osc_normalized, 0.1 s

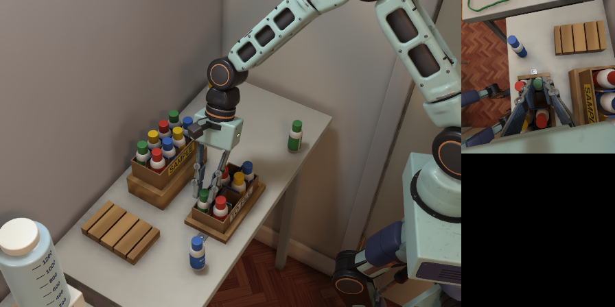R 531 -15 104, 10 41 -91, 97 -24 0, 22. Camera 373 817 1153, 8 -67 -74, -99 -15 3

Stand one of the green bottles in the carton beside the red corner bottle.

[0.000, 0.000, 0.000, 0.000, 0.000, 0.000, 0.47]
